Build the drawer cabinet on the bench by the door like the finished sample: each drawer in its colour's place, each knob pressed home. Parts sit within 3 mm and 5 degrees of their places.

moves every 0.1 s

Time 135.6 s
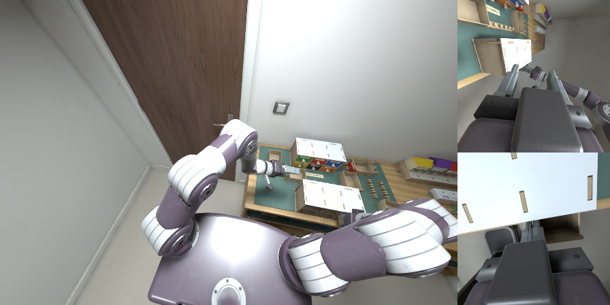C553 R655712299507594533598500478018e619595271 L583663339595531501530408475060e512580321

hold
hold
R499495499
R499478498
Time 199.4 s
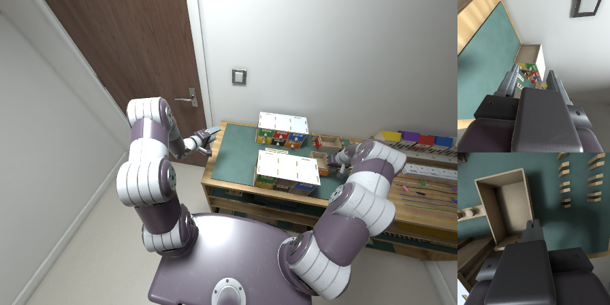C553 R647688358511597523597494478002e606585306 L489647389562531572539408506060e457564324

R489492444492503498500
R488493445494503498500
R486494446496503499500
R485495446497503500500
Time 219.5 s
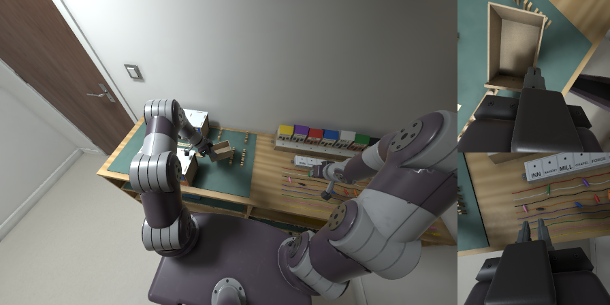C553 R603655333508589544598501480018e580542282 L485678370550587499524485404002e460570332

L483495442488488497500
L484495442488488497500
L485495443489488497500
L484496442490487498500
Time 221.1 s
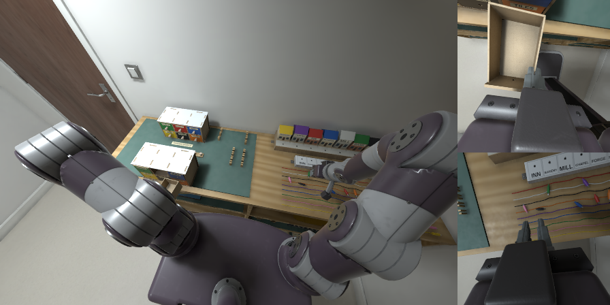C553 R604655334508589544598501480018e580542282 L434676311520595524595487471002e436554289

L448493528509490513500e502504496
L466494519506494509500
hold
L497498501
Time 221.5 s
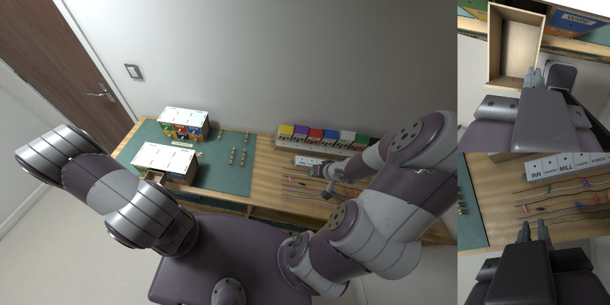C553 R604655333508589544598501480018e580541282 L420674319506594532598500480002e437554288

L500499500501500500500
hold
hold
L503498502499500500500
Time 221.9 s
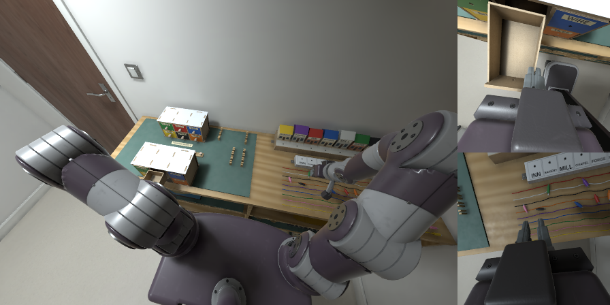C553 R604655333508589544598501480018e580541282 L420674319506594533598500480002e436554288

L506497504498500500500
L506497507498500500500
L504498507
L501499505
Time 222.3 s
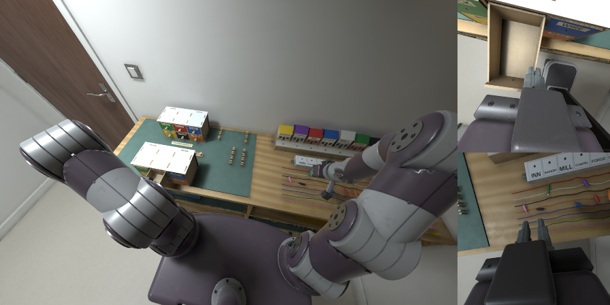C553 R603655333508589544598501480018e580541282 L422673321506595530598500480002e437553290

hold
hold
hold
L503499511
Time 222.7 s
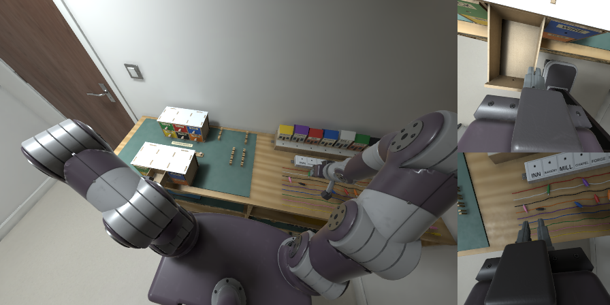C553 R604655333508589544598501480018e580541282 L422673322507595531598500480002e437553291

L506500524
L507500530
L507500530
L507501529
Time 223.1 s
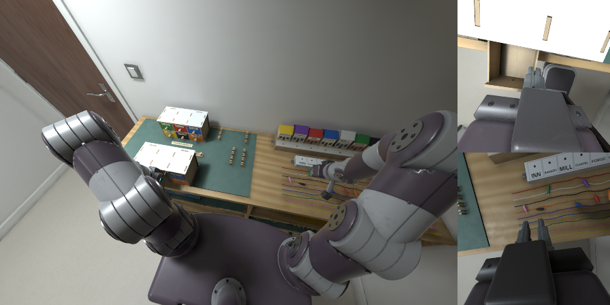C553 R604655333508589544598501480018e580541281 L424674334506595530598500480002e438554297

L506503527
L504502517
L501500506501500500516
hold
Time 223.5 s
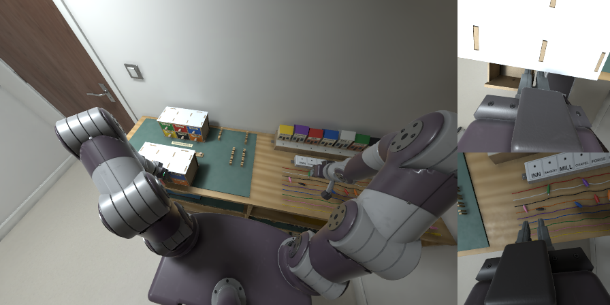C553 R604655333508589544598501480018e580542282 L425675341506595531598500480018e439556302

L500499499
hold
L502496499
L501478498
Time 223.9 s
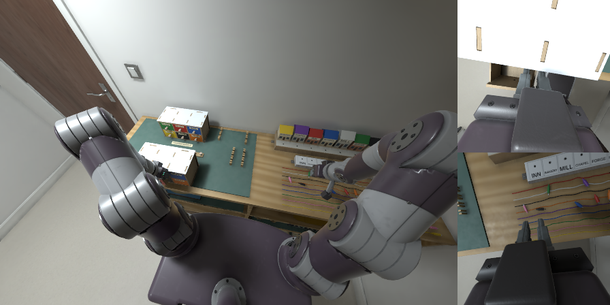C553 R604655333508589544598501480018e580541282 L425674340506595531598500480018e440556302

L499462495
L488470484501501499500
L475488473
L468498467501500499500
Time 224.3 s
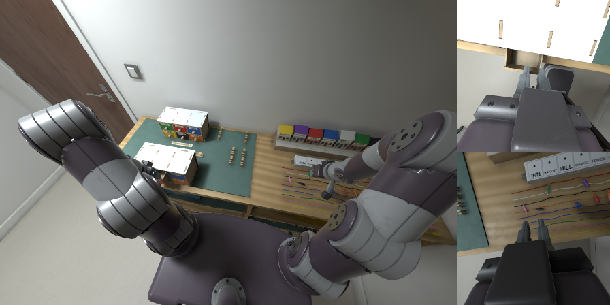C553 R603655333508589544598501480018e579542282 L418664333507595532598499479018e438547296

L468502468502500499500e481503484
L480511479501500500500e482509493
L493521491e484515504
L500527498
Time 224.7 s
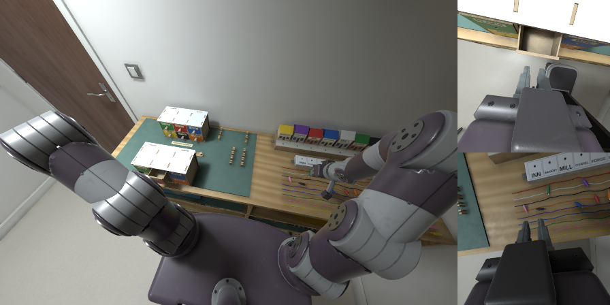C553 R604654334508589544598501480018e580541282 L412670327508594533598499479018e431551293

L500525500
L500515499
hold
hold
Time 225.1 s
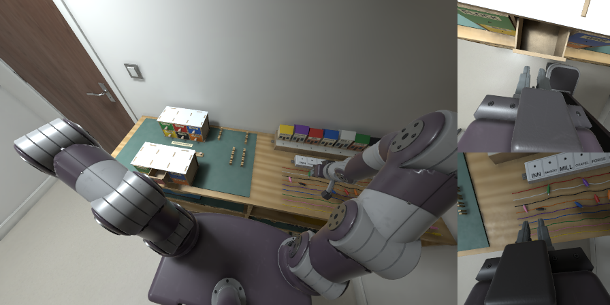C553 R604654333508589544598501480018e580541282 L412676326508594533598499479018e428556294

hold
hold
hold
L503499509
L505499518
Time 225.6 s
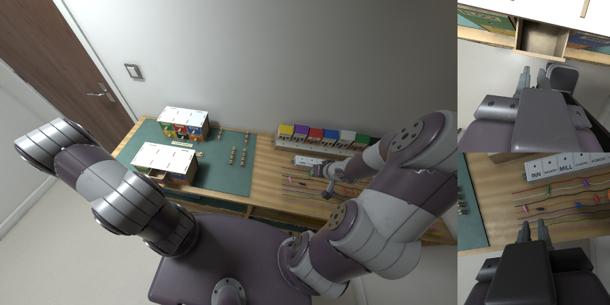C553 R604654334508589544598501480018e580541282 L412675328508594533598499479018e429556295

L506499523
L504500522
L503499522
L503499520
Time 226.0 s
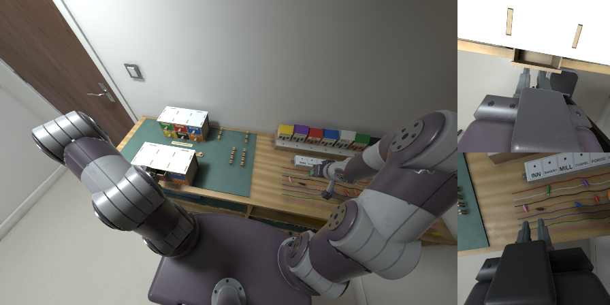C553 R604655333508589544598501480018e580541281 L414676337508594532598499479018e430557301

L503498517
L503499512
L501499507
L501499502
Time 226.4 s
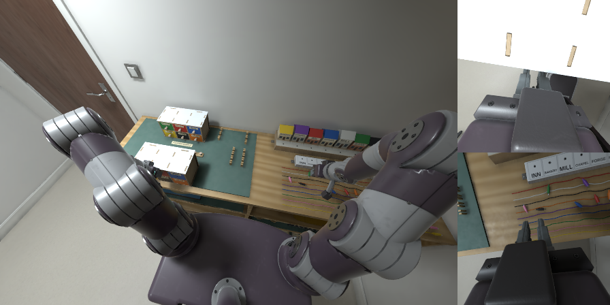C553 R604655333508589544598501480018e580541281 L415676343507594533598499479018e431558305

hold
hold
hold
hold
R478504505499492501522 L499499494
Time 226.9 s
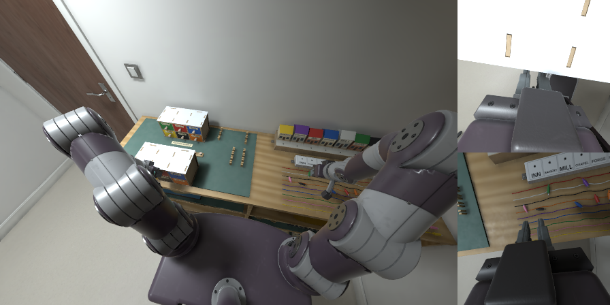C553 R603655334508589544598501481018e580541281 L415675343507594533598499479018e431558304

R455509512498483503500 L498499490
R444510514498479504500 L498497489499504502500
R444510513498479504500 L500493490498509504509
R445509512498479503500 L502489491497515507500
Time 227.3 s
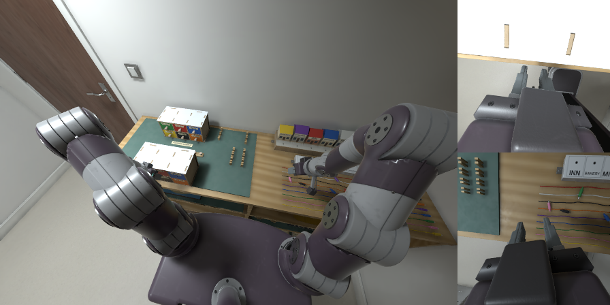C553 R580659339491591540599505510040e575543288 L415674339507595531596503471027e432556302

R444509511499478503500 L503486492496520510500
R444509511499479504500 L501485492495522513500
R444508510499479503500 L499485492494523514500
R443507509500479503500 L498485494493524516500
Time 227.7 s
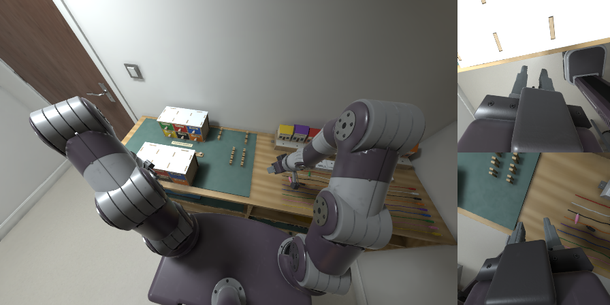C553 R557663344477591534592509539040e567546296 L414667336497597522579516441027e436549301

R443506508500479502500 L498486498493525517500
R444506508500479502500 L504487508497526516500
R444506508501480502500 L511488517500528514500
R444505507502480502500 L516488523503530513500
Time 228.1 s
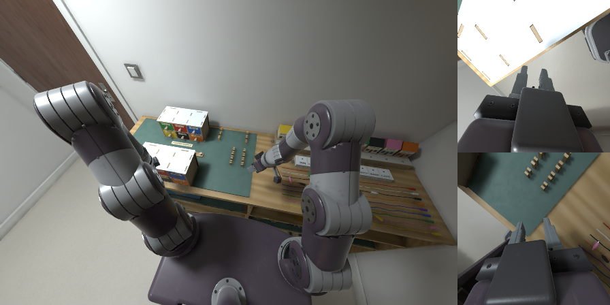C553 R533666348467591525576510564040e556550303 L417662340484596523545528415027e442544303

R444504506502480502500 L518489526504531512500
R444504505503480502500 L518489527505531512500
R444504504503481502500 L517491527505531512500
R443504504504482502500 L514492527505530514500
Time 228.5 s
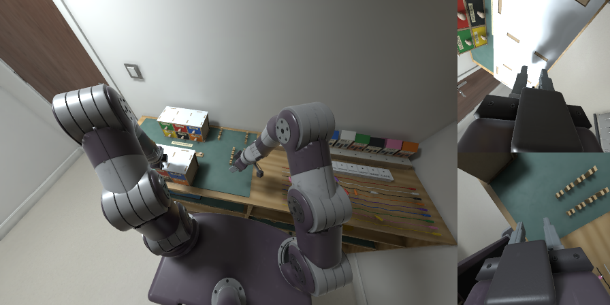C553 R510669350459590518555509583040e544555307 L423659352480591537497538407027e449544303

R443504504504482502500e484508504 L512494527505529514500e515516487
R443503504505482502500e471516505 L515496529506530512500e510514493
R444502502506482502500 L522496529507532509500
R443501503507483502500 L531496532508534505500
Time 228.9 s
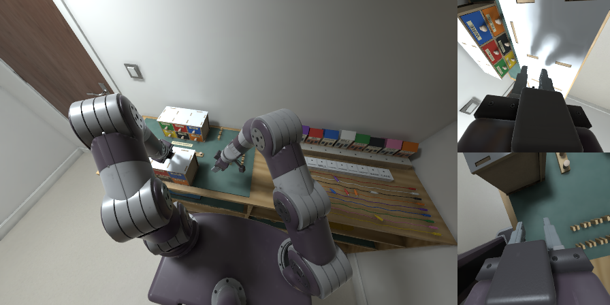C553 R486671352454588513532503595040e531561309 L430657365487584553451541423027e452548302

R447503502506484502500 L535499532509535503500
R466501501504490502500 L534499530509534503500
R487498500 L531499526509533504500
R499497499 L529500524509532505500
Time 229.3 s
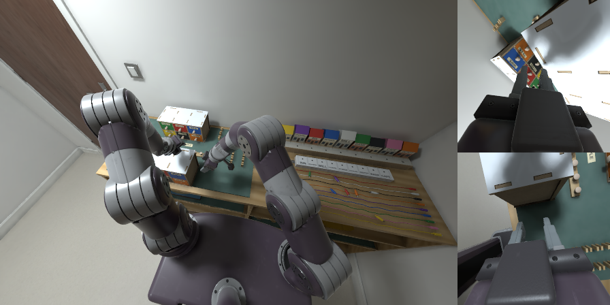C553 R475671352451587511521499598040e525566308 L444657378511577563419544461027e450550310

L528502522509532505500
L527505522509533505500
L526507521508533505500
L526509519508533505500
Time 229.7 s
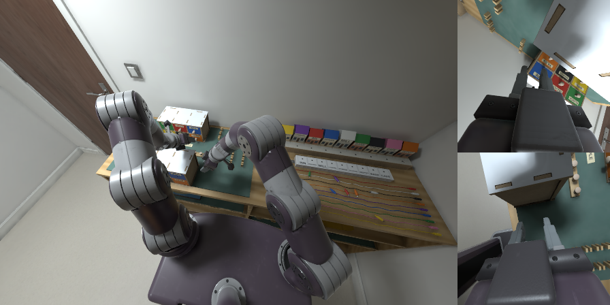C553 R475671352451586511521499598040e525566308 L456660387536571560409539509027e448557319

R501499499 L527511517509534505500
L528513515510536505500
L527515513510536505500
L527518511510537505500
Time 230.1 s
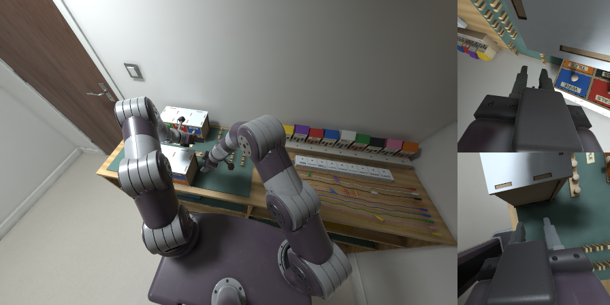C553 R475671352451586511521499598040e525566308 L468666393559567544424529558027e446568330

L525521508510537506500
L524525504510537506500
L522528499510537505500
L521533493510537504500
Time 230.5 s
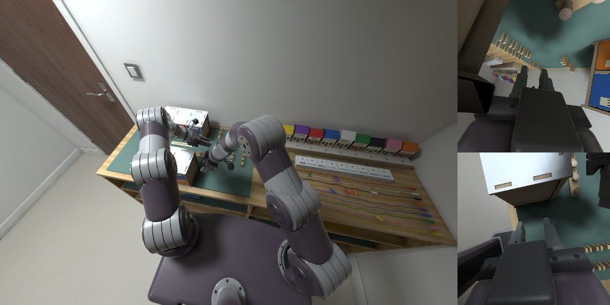C553 R475671352451586511521499598040e525566308 L477677395571568516466513593027e447583340

L518537487510537504500
L516541481509538503500
L513539479508535502500
L508525485505522501500
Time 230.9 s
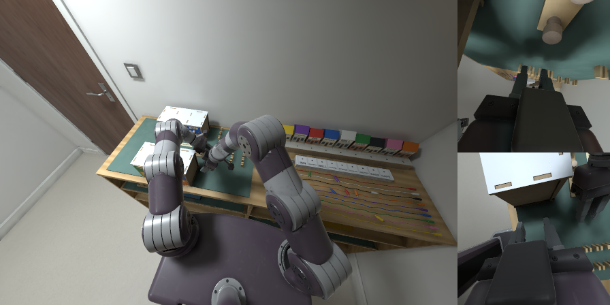C554 R475671352451586511521499598040e524566308 L483694387570570487517501598027e452603346

hold
L501499498
hold
hold
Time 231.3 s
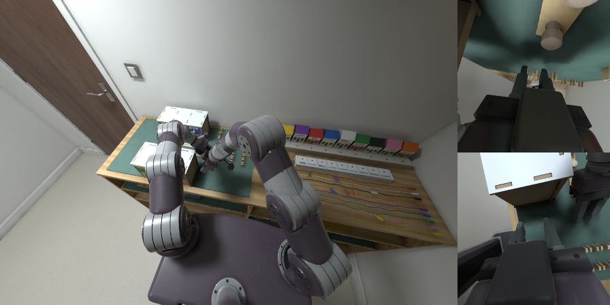C553 R475671352451586511521499598040e524566308 L484695387570570486520500598027e452605347

hold
R502500499
hold
R502499499 L502498499
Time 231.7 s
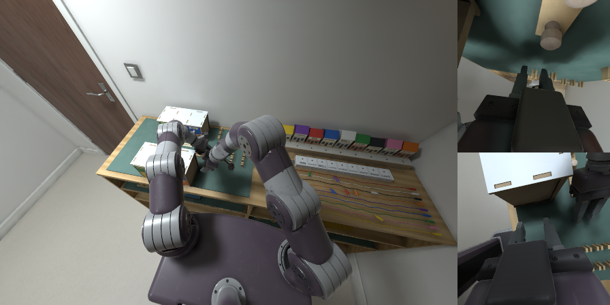C553 R475672352451586511521500598040e525566308 L484695387570570486519501598027e452605347

hold
R501499499 L501499499
hold
R501497498e500499501 L500497499e499499501
R501490498e500492501 L500490499e499492501
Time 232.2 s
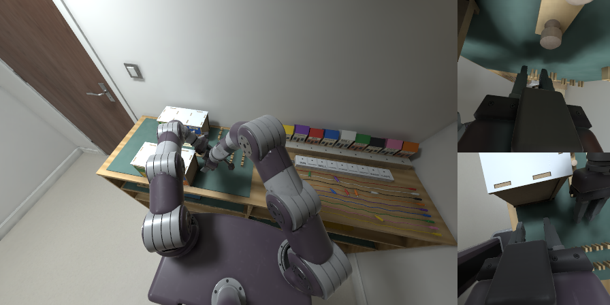C554 R475672352451586511521500598040e525566308 L484695387570570486519501598027e453605347

R501482499e500484501 L501481498e500484501
R501476499e500479500 L501476498e500479500
R501475498e500479500 L501475498e500479500
R501478498e500481500 L501478499e500482500
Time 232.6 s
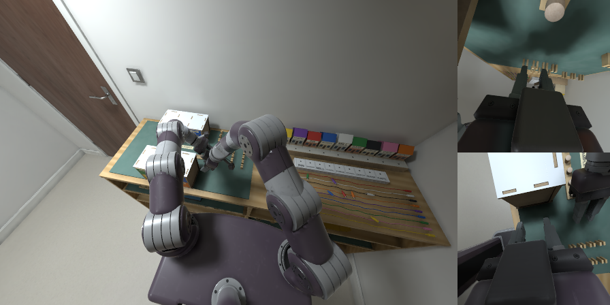C553 R475670352451586511521499598040e525565308 L484694387570570486519501598027e452604347

R501485499e499486503 L501484499e500487501
hold
hold
hold
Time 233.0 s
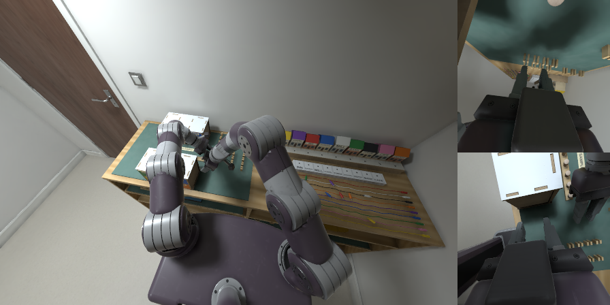C553 R475672352451586511521500598040e525566308 L484695387570570486519501598027e453605347

hold
hold
B500501500
B500507500
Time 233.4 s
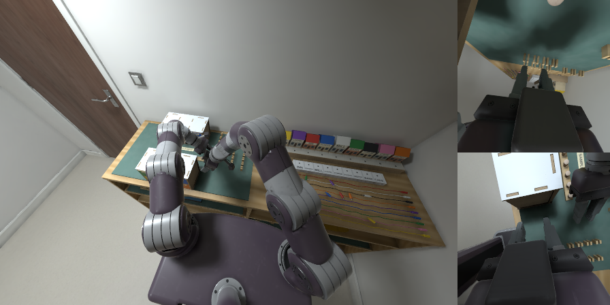C553 R475671352451586511521499598040e525566308 L484695387569571486519501598027e452605347

B500518500
B500530500
B500540500
B499549500
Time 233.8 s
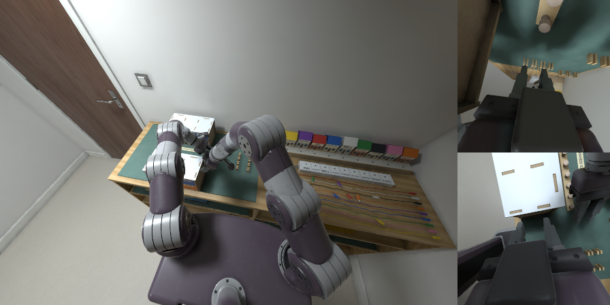C553 R474671352451586511521499598040e526566308 L483695387569571486519501598027e454605347

R497500499 B499555500
L499499499 B499559501
B500563501
B500563500
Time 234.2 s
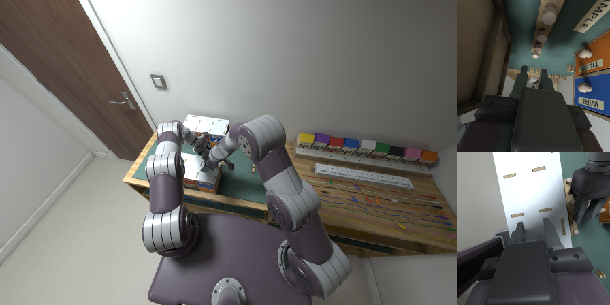C553 R475672352451586511521499598040e528566308 L484695387570570486519500598027e456605347

B500561500
B499556500
B499551500
B499542500
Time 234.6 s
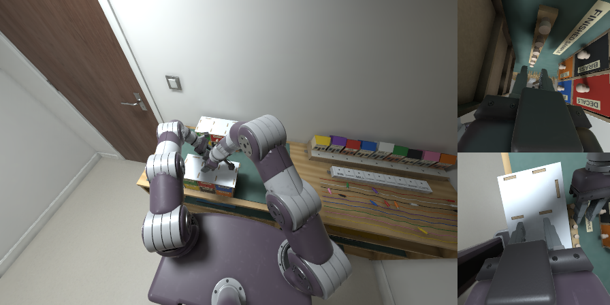C554 R476672352451587511521499598040e528566308 L485695387570570486519501598027e456605346

B500533501
B500522501
B500511500
hold
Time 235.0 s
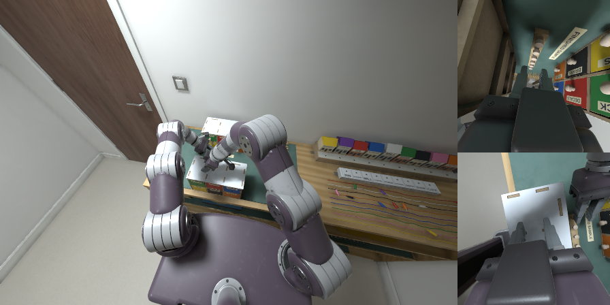C554 R476672352451587511521499598040e527566308 L485695387570570486519501598027e454604347

hold
hold
hold
hold
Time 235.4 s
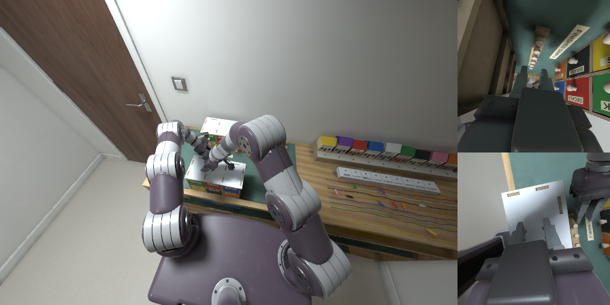C553 R475672352451586511521499598040e524566308 L484695387570570486519501598027e452605347

hold
hold
hold
L503513499
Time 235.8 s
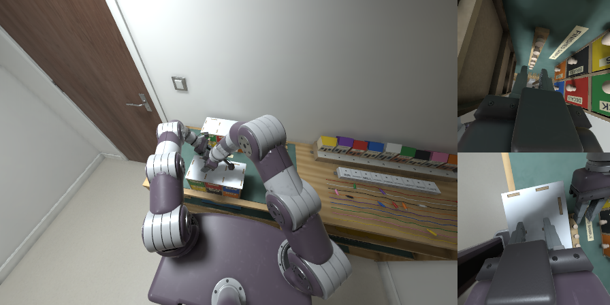C553 R475672352451586511521499598040e525566308 L484695387569571486519500598027e452605347

L503526500
L502521500
L501507500
hold
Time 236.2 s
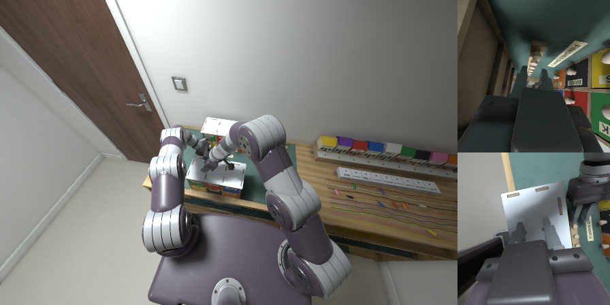C554 R475672352451586511521499598040e525566308 L485702387570570486519501598027e453612347

hold
hold
hold
R501508500 L498509500
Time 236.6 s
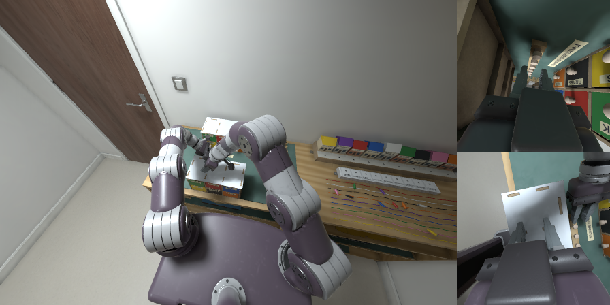C553 R475672352451586511521499598040e525566308 L484703388570570486519500598027e453612348

R502516500 L496517500
R502516500 L497518500
R502510500 L499512500
R502504499 L500506499
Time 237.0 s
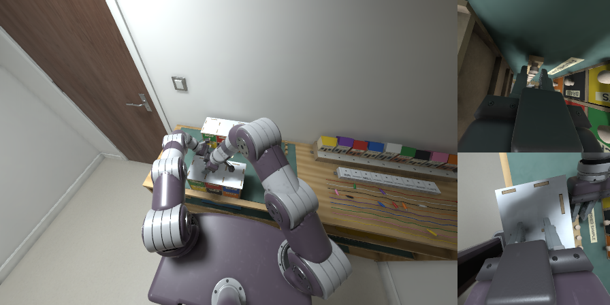C554 R475677352451586511521500598040e524570310 L483710388570570486519501598027e452620347

hold
L501499499
hold
L501499499500501500473
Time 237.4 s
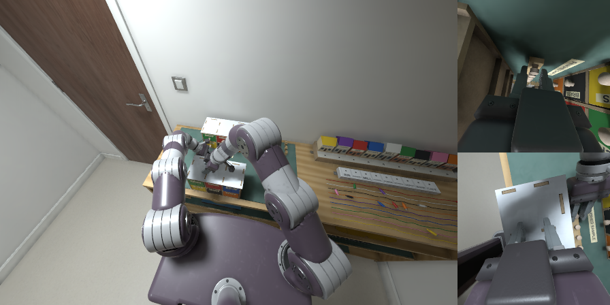C553 R475677353450586511521500598040e524570311 L483710388570570486519501598027e452621347

hold
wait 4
R501504498
R501507498
R502508498
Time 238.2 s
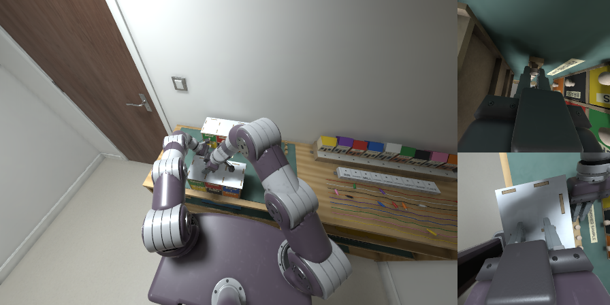C553 R475677353450586511521500598040e524570311 L483710388569570485520501598017e452622347

hold
hold
L501491499
R501510498 L500483499500499500500
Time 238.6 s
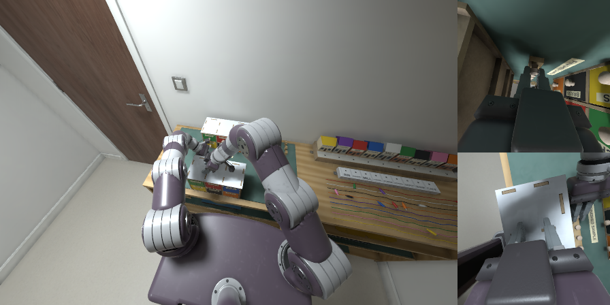C553 R475677353450586511521500598040e524570312 L483709388570570485520500598017e452621348

R501512498 L499473500496495499500
L497466500491490498500
R502513498 L494456500485482496500
L491449497480475494500
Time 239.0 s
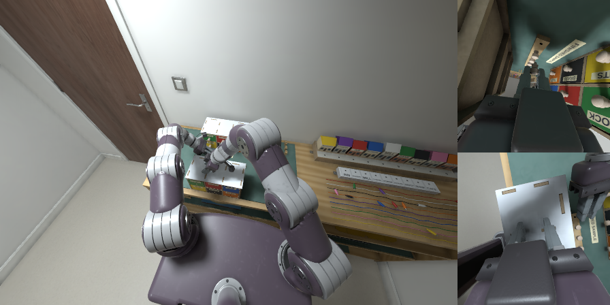C553 R475677353449585510521500598040e524571312 L482695389573567489505512599017e449608348

L489450492477472492500
L488456487476471490500
L487462483476471488500
L486468480477472487500
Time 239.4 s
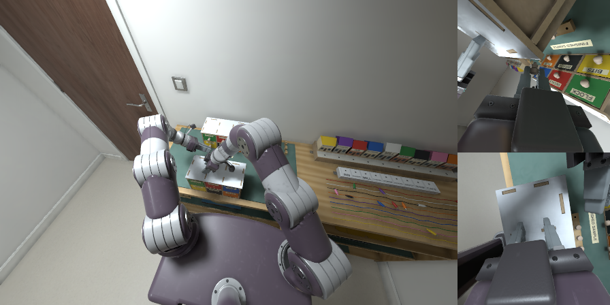C553 R475677354449585510521501598040e524571313 L477676384584555502469545584017e442591342

L486473478477472486500
L486478476476472486500
L487483475476472486500
L488487474476473486500
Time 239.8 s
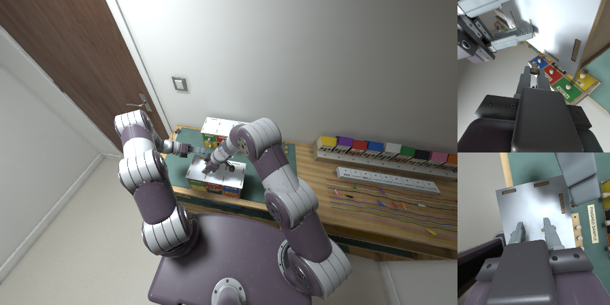C553 R475677354449585510521501598040e524571313 L471667374588541522453575546017e434581334

L489491474476473486500
L489494474476474485500
L490496474476475485500
L491498474476474484500
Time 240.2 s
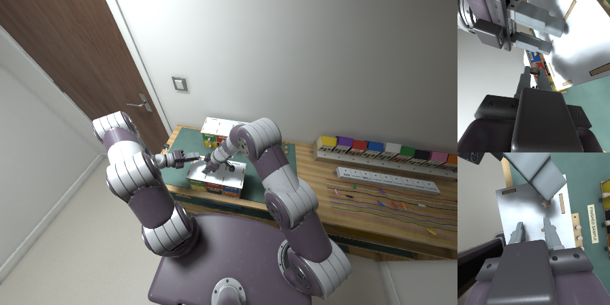C553 R475677354449585511521501598040e524571313 L466664363583534543463593499017e427577326

L492500475475474484500
L493502476476475484500
L494504476476476484500
L494506477476476483500
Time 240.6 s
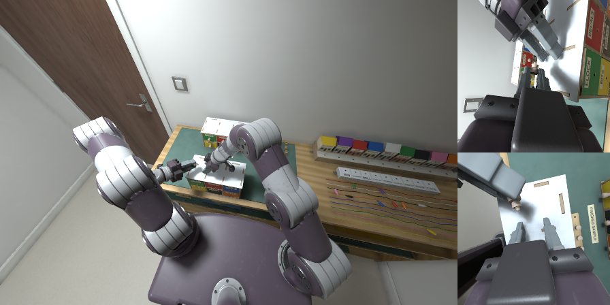C553 R475677354449585511521500598040e524571313 L463664353571534561494590457017e420576318

L494507477476476483500
L495508477476476483500
Re495508502 L497509478477476483500e485505487
L498510478477475482500
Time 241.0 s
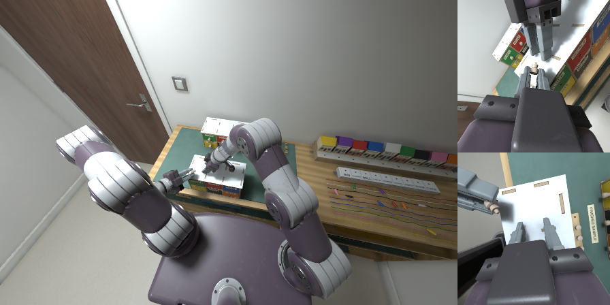C553 R475677354449585511521500598040e524571313 L460667343557541572535566434017e414577311

L499512479477476481500
L500514479477476481500
L500516480477476481500
L501517481476476481500
